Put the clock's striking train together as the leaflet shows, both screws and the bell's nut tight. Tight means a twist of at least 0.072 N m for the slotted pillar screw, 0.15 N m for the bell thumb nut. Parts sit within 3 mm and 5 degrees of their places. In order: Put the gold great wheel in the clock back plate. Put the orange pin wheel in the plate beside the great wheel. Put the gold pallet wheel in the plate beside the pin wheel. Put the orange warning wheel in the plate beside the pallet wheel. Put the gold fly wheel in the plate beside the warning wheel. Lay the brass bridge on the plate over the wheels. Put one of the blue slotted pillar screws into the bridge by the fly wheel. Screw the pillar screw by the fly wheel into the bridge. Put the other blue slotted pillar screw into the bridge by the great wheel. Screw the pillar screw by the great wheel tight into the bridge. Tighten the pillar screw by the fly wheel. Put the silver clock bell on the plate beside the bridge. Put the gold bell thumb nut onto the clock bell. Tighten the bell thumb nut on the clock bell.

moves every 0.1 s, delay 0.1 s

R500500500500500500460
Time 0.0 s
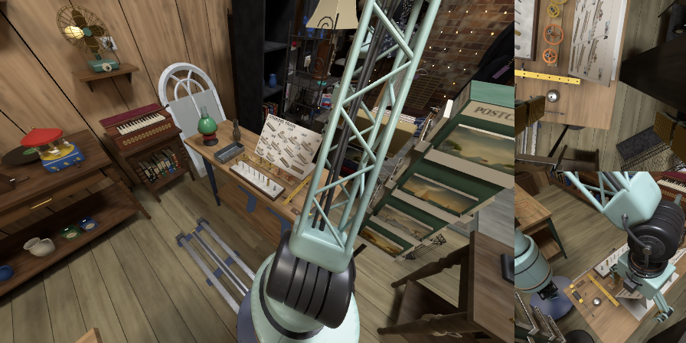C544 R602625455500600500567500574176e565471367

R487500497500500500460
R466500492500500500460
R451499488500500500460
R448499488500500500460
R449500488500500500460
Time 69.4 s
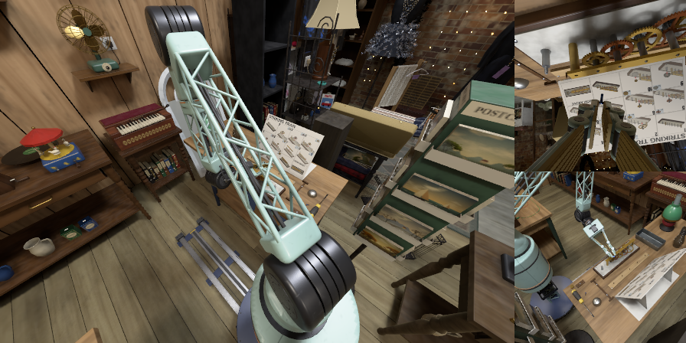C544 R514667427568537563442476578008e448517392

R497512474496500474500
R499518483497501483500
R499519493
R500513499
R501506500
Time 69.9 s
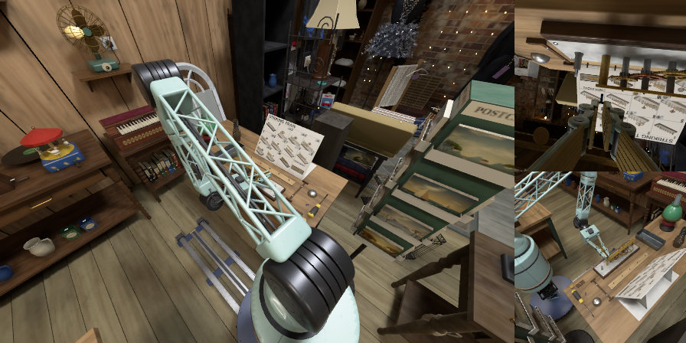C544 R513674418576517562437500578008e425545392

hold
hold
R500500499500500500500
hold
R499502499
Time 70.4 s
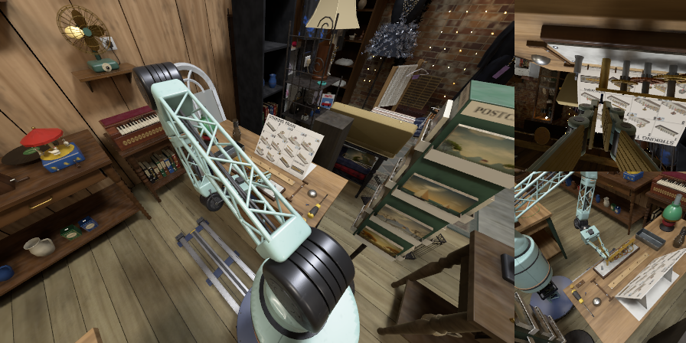C544 R513675418577517562437500578008e425547392

hold
R500503500
R501503500
R500503500
R500503500
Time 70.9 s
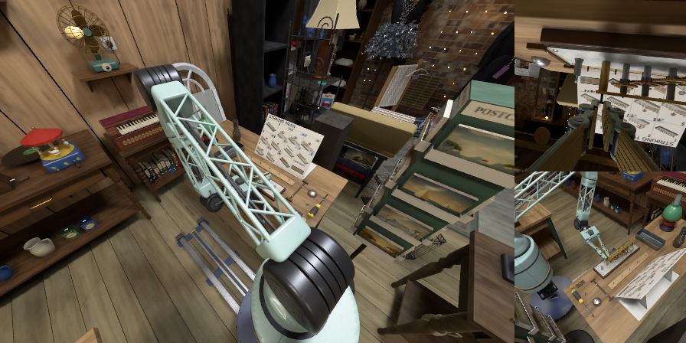C544 R513676417577517562437500578008e424549392

R500503500
R500504500
R500504500
R500503500
hold
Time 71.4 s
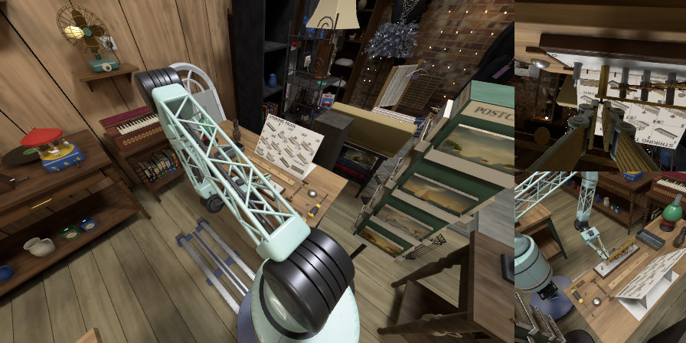C544 R513678417577517562437500578008e424551393

R500500500
hold
R500500500500500500511
hold
hold
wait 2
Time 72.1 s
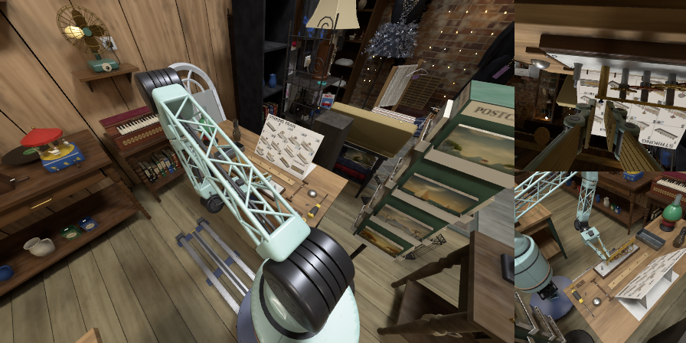C544 R513678417577517562437500578019e424551393

R498494498
R496485497
R496483500497498505500
R499489506492495511500
R501493511489493516500
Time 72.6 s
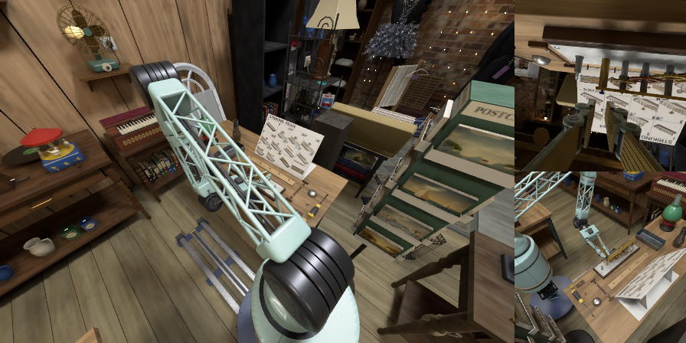C544 R512674417575520562436499577019e425544390

R500497516488493519500
R498499518488494520500
R498500520489493520500
R498500522489492520500
R498500523489491520500
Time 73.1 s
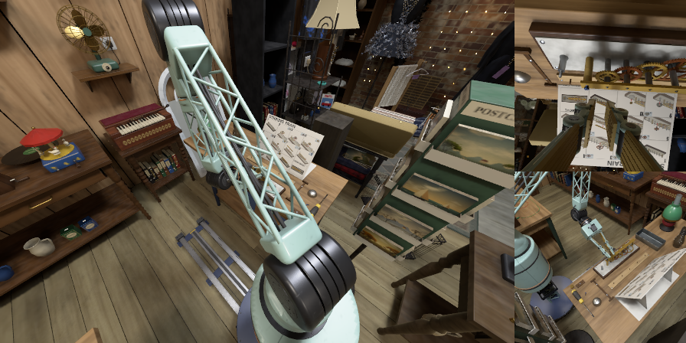C544 R511672425556553563429492570019e452511390

R498499522489490519500
R499499519488488518500
R501500518487486517500
R502499513487484514500
R502499506486481511500
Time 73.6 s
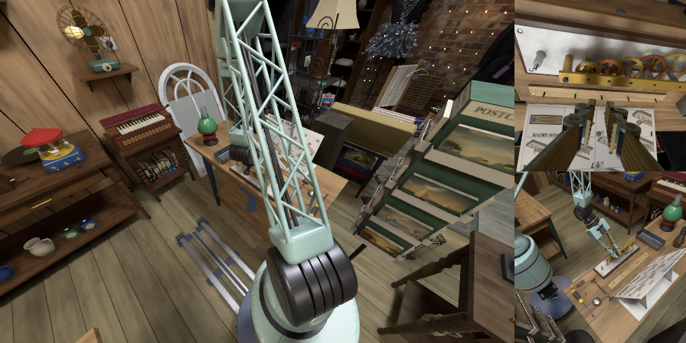C544 R510672436526578557421483559019e489488387

R503499500486479509500
R506499491483480506500
R508500478479482503500
R509499470476486501500
R510501466474494500500
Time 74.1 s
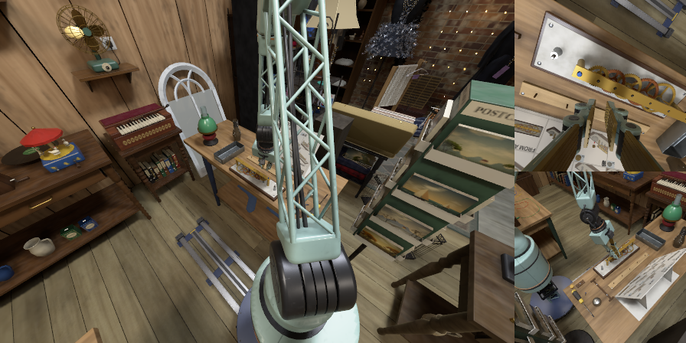C544 R512672433501594535407488535019e514477381

R509503470476499499500
R506507481482500498500
R502510492489500499500
hold
R500502500
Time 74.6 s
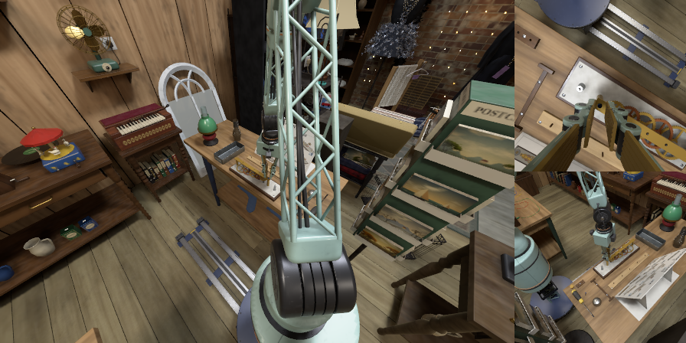C544 R516674420500600501405500532019e519477382

hold
hold
hold
R500504500499500500497
R500508500
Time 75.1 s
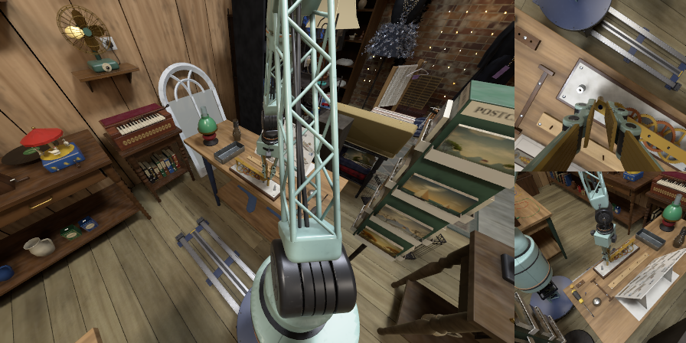C544 R516675420501600500405500532019e519478383

R500509500
R500506500
R500503500
hold
hold
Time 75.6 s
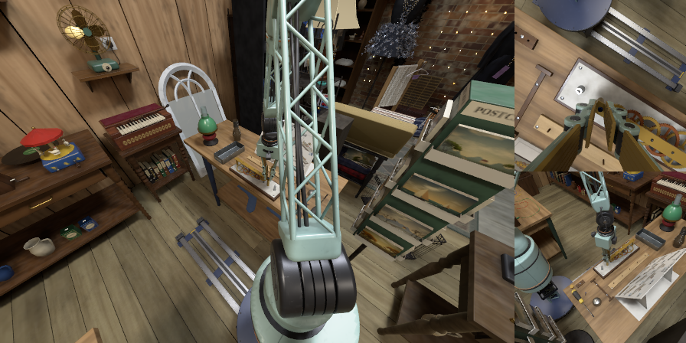C544 R516678420500600500405501532016e518481385

R500501500500500500484
hold
hold
hold
hold
hold
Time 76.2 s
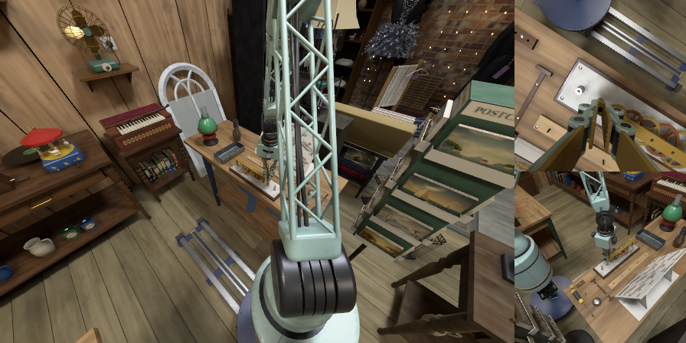C544 R516678420500600500405501532008e518481386

R500500500500509500500
R500500500500525500500
R500500500500537500500
R500500500501540500500
R500500500501540500500
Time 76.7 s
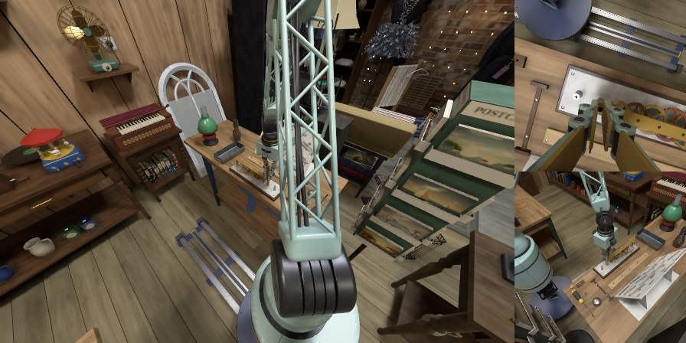C544 R516678420500600499420501560007e518481386

R500500500500540500500
R500500500499540500500
R500500500500540500500
R500500500501540500500
R500500500501540500500
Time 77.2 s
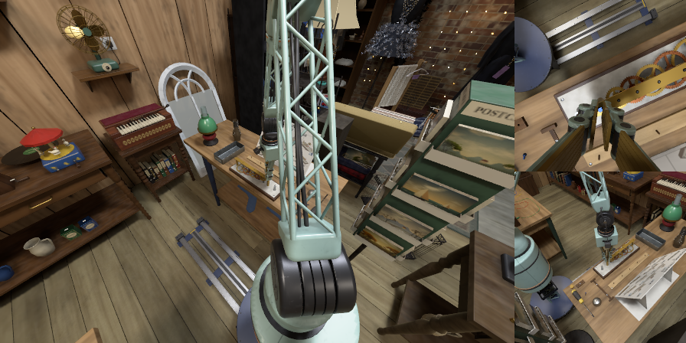C544 R516678420500600500483501599007e518481386

R500500500500540500500
R500500500500540500500
R500500500500540500500
R500500500500540500500
R500500500500540500500
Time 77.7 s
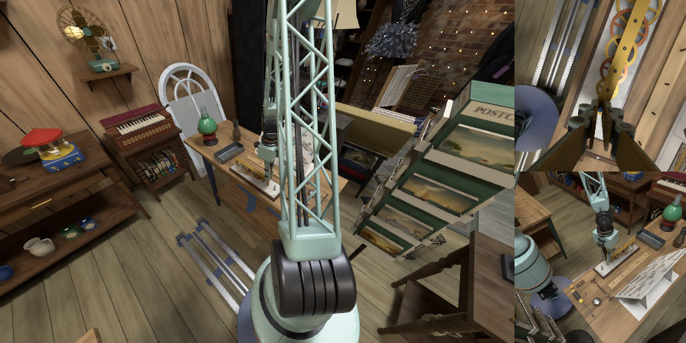C544 R516678420500600500555500583007e518481386

R500500500500540501500
R500500500500541500500
R500500500500540499500
R500500500500540499500
R500500500500540501500
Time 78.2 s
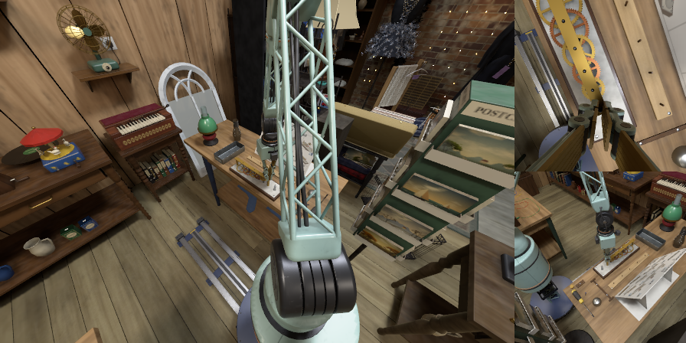C544 R517678420501600500597499523007e518481386

R500500500500540500500
R500500500501540500500
R500500500500541500500
R500500500499541500500
R500500500500540500500
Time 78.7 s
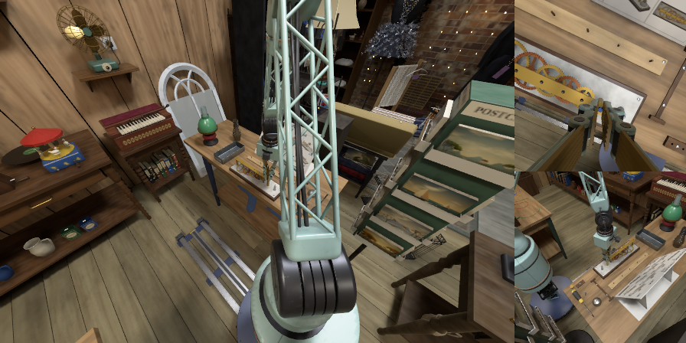C544 R516678420500600500587500450007e519481386

R500500500501540500500
R500500500500540500500
R500500500499540500500
R500500500500540500500
R500500500501541500500
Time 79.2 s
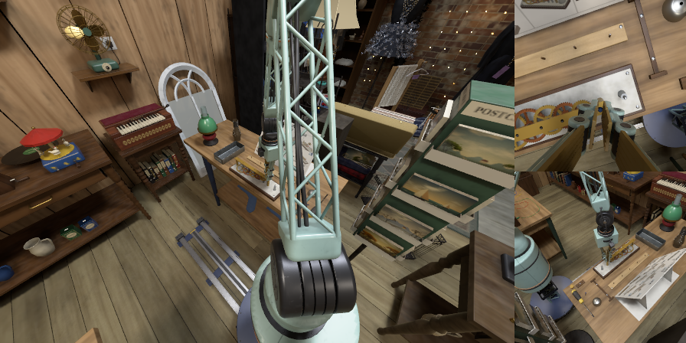C544 R516678420500600499529499404007e519481386

R500500500500541499500
R500500500500540499500
R500500500500540501500
R500500500500540501500
R500500500500540499500
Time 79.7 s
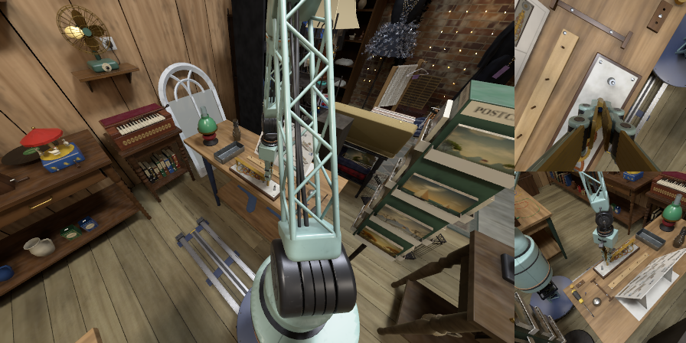C544 R516678420500600500455500411007e519481386

R500500500500540500500
R500500500500537500500
R500500500500522500500
R500500500500507499500
hold
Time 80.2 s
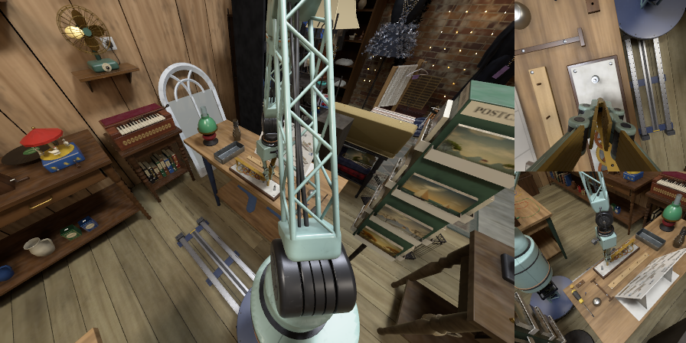C544 R517678420501600500411501455007e519481386

hold
R500500500500500500510
R500500500500500500508
hold
hold
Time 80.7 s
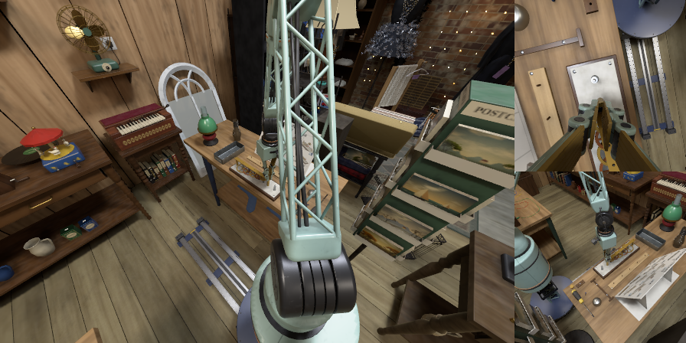C544 R516678420500600500410500456009e518481386

R500501500500499500500
R500501500500486500500
R500501500500470500500
R500501500499461500500
R500501500499460500500
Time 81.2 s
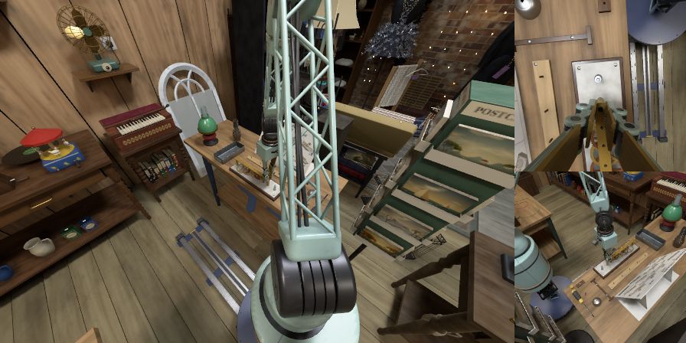C544 R516678420500600500422500438016e519481385

R500501500500460500500
R500501499500459500500
R500501499500459500500
R500501500500460500500
R500501500500460500500
